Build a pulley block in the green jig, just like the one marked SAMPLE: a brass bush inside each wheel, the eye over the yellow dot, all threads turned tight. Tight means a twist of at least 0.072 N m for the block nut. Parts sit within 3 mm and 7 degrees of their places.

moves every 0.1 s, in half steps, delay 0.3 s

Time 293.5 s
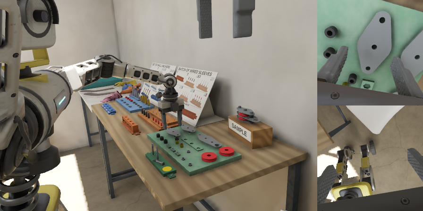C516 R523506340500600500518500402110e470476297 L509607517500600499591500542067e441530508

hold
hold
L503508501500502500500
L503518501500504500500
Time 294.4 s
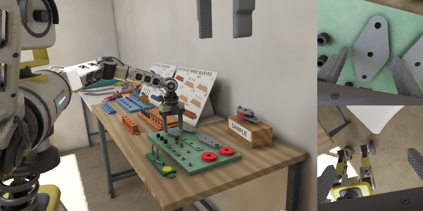C516 R523506340500600500518500402110e470476297 L509612518500600500592500540067e443531508

hold
L500500500500500500460
L500500500500500500460
L500500500500500500460
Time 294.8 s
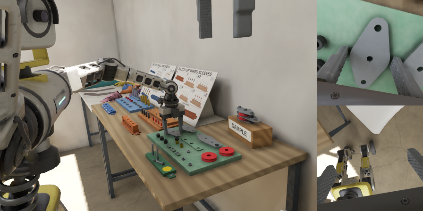C516 R523506340500600500518500402110e470476297 L509614518500600500592500540067e443532508

L500500500500502500490
L500500500500500500490
L500500500500500500490
hold
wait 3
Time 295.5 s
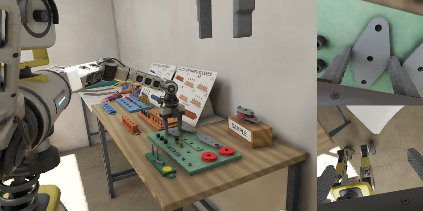C516 R523506340500600500518500402110e470476297 L509614518500600500592500540058e443532508

L498488490
L494474477
L486466451
L476466425
L473470409
L471474403
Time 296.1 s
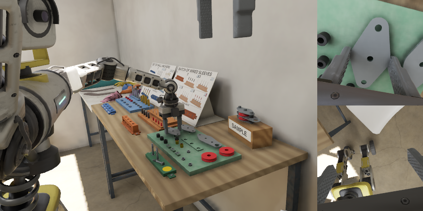C516 R523506340500600500518500402110e470476297 L509612516500600500592500540058e442531508

L470478401e486486502
L470482401
L472486401500500500500
L472490401
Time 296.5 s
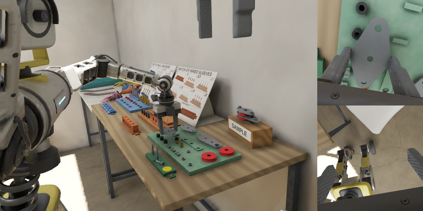C516 R523506340500600500518500402110e471476297 L504606500500600500592500540058e435529510

L473492402
L473496407
L478502429e525490493
L485508454
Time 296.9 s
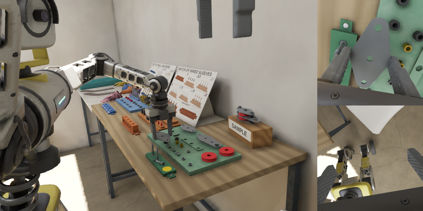C516 R523506340500600500518500402110e471476297 L496602477501600501592499540058e435527510

L494512478
L499512494
L500508500
hold
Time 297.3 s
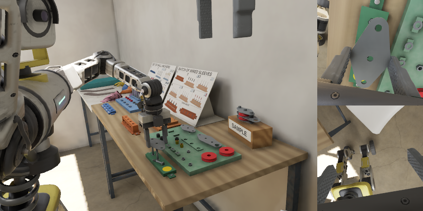C516 R523506340500600500518500402110e471476297 L491602462500600500592500540058e440525508

hold
hold
L500500500
L500504500
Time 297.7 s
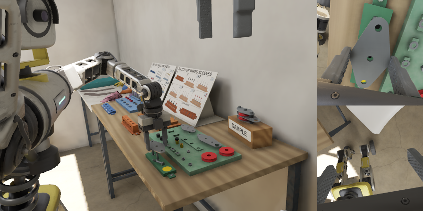C516 R523506340500600500518500402110e470476297 L490604461500600500592500540058e441526508

L500506500
L500508500
L500510500
L500510500
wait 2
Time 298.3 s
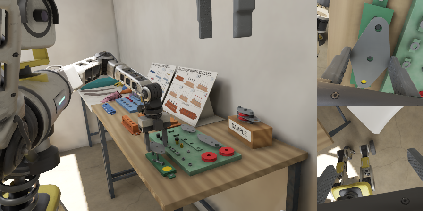C516 R523506340500600500518500402110e470476297 L490606461500600500592500540058e442526508

hold
L500512500
L498524501
L498532501
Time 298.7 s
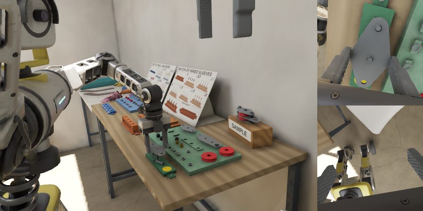C516 R523506340500600500518500402110e470476297 L490607461500600500592500540058e442527508

L500534500
L500532500
L500526500
L500516500
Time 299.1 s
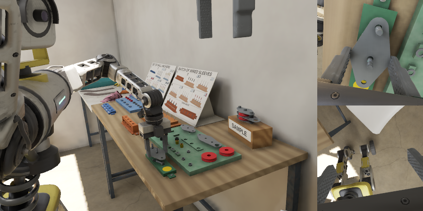C516 R523506340500600500518500402110e470476297 L490612461500600500592500540058e443528508

L500514500500500500510
L500514500500500500509
hold
hold
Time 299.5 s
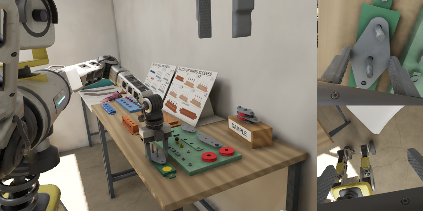C516 R523506340500600500518500402110e470476297 L490616461500600500592500540058e444530507

hold
hold
hold
L500498500497500497500
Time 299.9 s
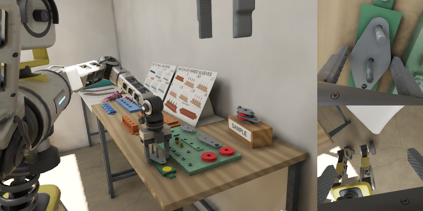C516 R523506340500600500518500402110e470476297 L490618461500600500592500540067e445531507

L500496500491500495500
L500496500491500495500
L502496499491500495500
hold
hold
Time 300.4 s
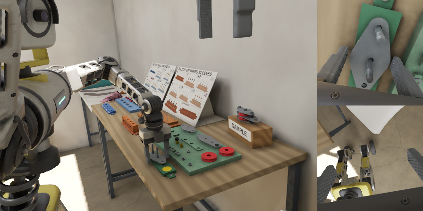C516 R523506340500600500518500402110e470476297 L490617461502600497592500540067e443531508

hold
L500500500500498500460
L500500500500498500460
L500500500500500500460
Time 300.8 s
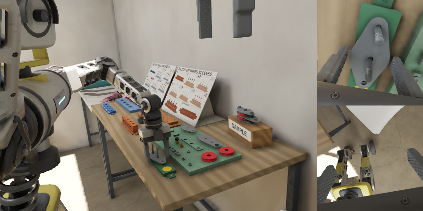C516 R523506340500600500518500402110e470476297 L491617461504600493592499540067e440531509

L501500502500500500490
L500500500500500500490
L500500500500500500490
hold
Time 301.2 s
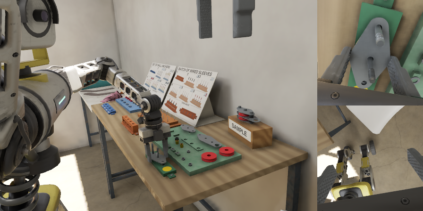C516 R523506340500600500518500402110e470476297 L491617461504600493592499540058e440531509

hold
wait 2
L500494500505500497500
L500490500510500493500
L501486502514502491500
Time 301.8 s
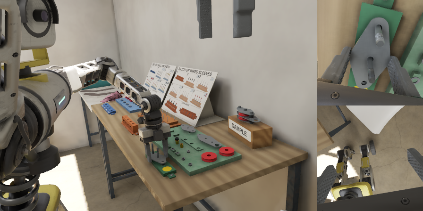C516 R523506340500600500518500402110e470476297 L491617461504600493591500540058e440532509

L501484502515502493500
L500478500511500495500
L500472500505500497500
L500470500
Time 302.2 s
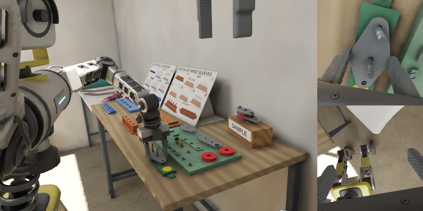C516 R523506340500600500518500402110e470476297 L491615461507600497591495540058e440531509

L500470500
L499472498
L500474500
L502476510
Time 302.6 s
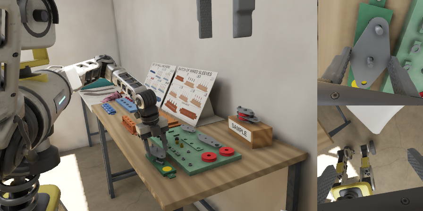C516 R523506340500600500518500402110e470476297 L491610461510599504591489539058e440529509

L507478525499500503500
L516486554498498505500
L524494581
L528500595499500503500
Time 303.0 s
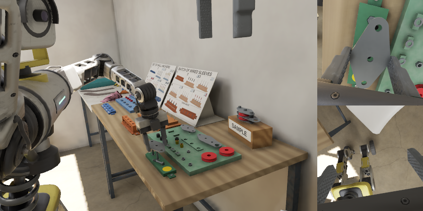C516 R523506340500600500518500402110e470476297 L491604462510599504591489539058e438528509

L528506599500500504500
L529510601498500505500e500500500
L528514599e508500498
L529518597499498503500e516502497
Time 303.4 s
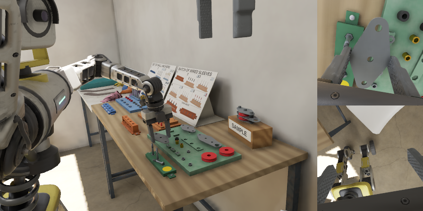C516 R523506340500600500518500402110e470476297 L496602477507600503591492540058e432529511

L529520597500498504500e526506495
L528524595500500504500e536508492
L525528588499500503500
L519528566499500503500
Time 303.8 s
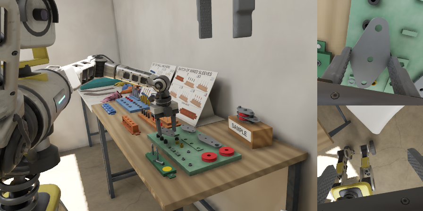C516 R523506340500600500518500402110e470476297 L503605498504600501591496540058e433529511

L512524541
L506518517
L502514504
hold
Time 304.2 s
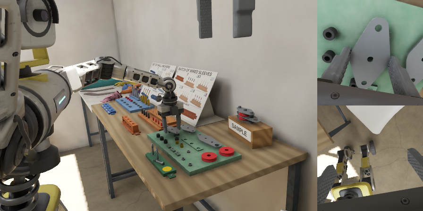C516 R523506340500600500518500402110e470476297 L509611516500600500591500541058e441531509

L500502500
hold
hold
L500500500
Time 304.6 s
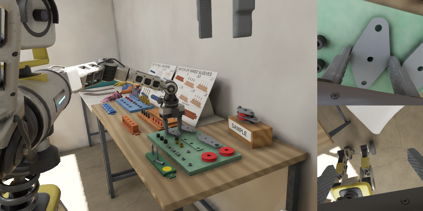C516 R523506340500600500518500402110e470476297 L509614518500600500591499540058e443533508

L500502500500500500510
hold
hold
hold
L498488496500498500500
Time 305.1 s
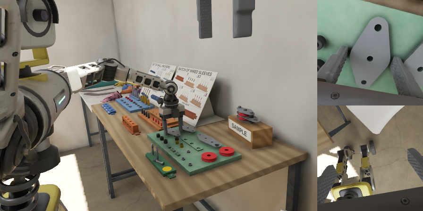C516 R523506340500600500518500402110e470476297 L509614518501600500591499541068e443533508

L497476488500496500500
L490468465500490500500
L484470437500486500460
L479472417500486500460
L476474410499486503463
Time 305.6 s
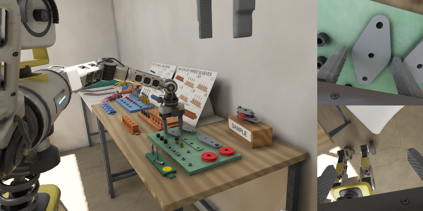C516 R523506340500600500518500402110e470476297 L509612517501600500591499542068e442532508

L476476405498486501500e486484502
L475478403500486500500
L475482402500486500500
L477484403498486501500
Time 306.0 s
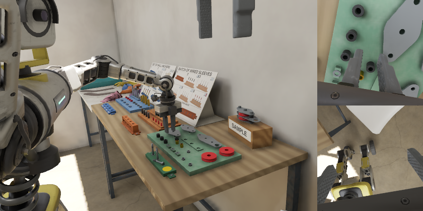C516 R523506340500600500518500402110e471476297 L505606501500600500586499551022e436529510

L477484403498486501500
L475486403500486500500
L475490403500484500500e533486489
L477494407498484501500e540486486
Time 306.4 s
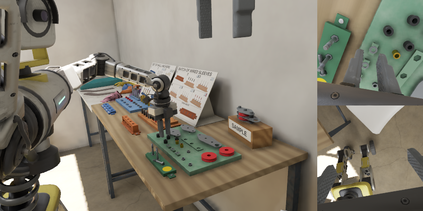C516 R523506340500600500518500402110e471476297 L499602483501600501581499558022e436527510

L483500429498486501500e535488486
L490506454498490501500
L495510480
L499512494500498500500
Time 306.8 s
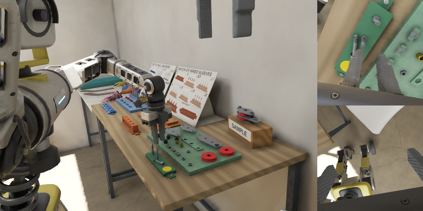C516 R523506340500600500518500402110e470476297 L493599460500600501573499568022e442524507

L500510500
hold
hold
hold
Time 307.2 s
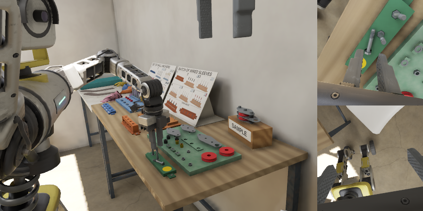C516 R523506340500600500518500402110e470476297 L491601454500600500570500571022e446524506

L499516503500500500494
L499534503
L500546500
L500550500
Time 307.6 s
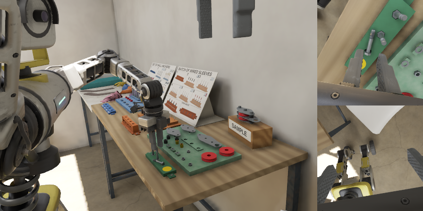C516 R523506340500600500518500402110e470476297 L491602454500600500570500571022e446524506

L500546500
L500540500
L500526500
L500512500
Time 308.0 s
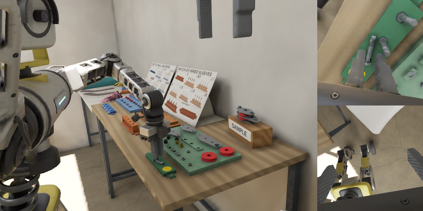C516 R523506340500600500518500402110e470476297 L491612454500600500570500571016e448528505

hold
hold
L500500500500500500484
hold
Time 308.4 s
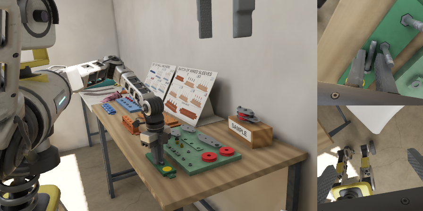C516 R523506340500600500518500402110e470476297 L491616454500600500570500571016e450530505

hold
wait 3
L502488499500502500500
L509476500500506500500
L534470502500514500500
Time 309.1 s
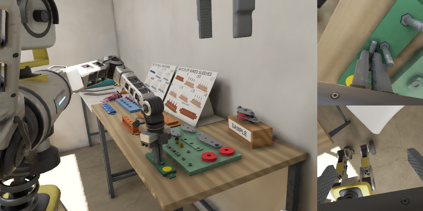C516 R523506340500600500518500402110e470476297 L491616454500600500570500571006e450531505

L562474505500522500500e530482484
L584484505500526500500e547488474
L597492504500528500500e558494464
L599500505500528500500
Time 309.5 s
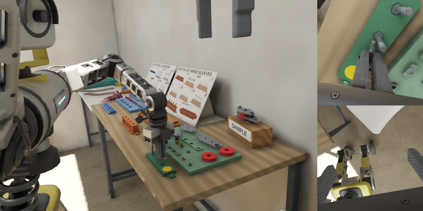C516 R523506340500600500518500402110e470476297 L496612454500600500575500566006e451529504

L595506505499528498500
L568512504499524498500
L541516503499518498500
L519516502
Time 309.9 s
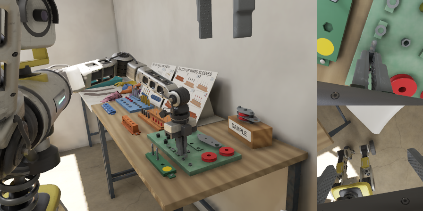C516 R523506340500600500518500402110e470476297 L516610455500600500587500549006e462528497

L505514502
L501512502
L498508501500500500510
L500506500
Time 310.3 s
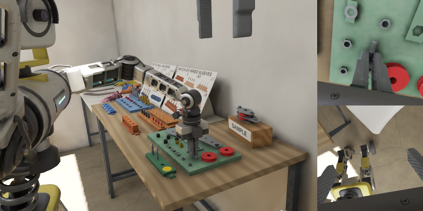C516 R523506340500600500518500402110e470476297 L524614455500600500592500540006e468531492

hold
hold
hold
hold
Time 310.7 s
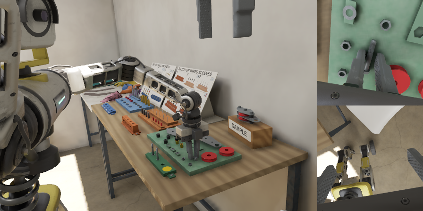C516 R523506340500600500518500402110e470476297 L524615455501600500592500540016e468532492

hold
L500488500
L500476500497500499508
L499476498478502490500
L498482496453502480500
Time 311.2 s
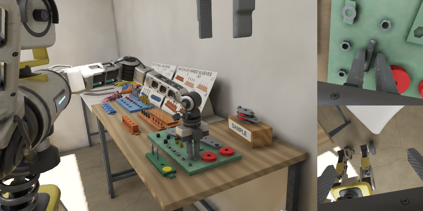C516 R523506340500600500518500402110e470476297 L524615455500600500592500540016e468532491

L497484495434502471500
L497480495425502466500
L499480498438502471500
L501486502458500480500
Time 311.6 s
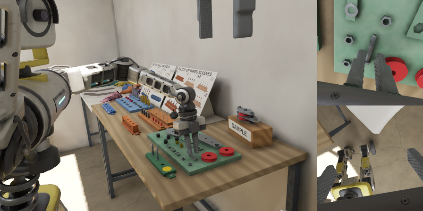C516 R523506340500600500518500402110e470476297 L524611455507598483592500539016e461533498

L502504499478500490500
L500524500
L500532500
L500530500
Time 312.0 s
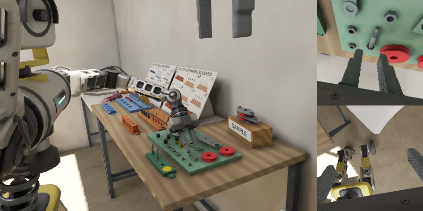C516 R523506340500600500518500402110e470476297 L524607454524577442592500538024e446541506

L499520498
L500510500e502498499
L500506500e500496500
L500502500500500500476e500498500
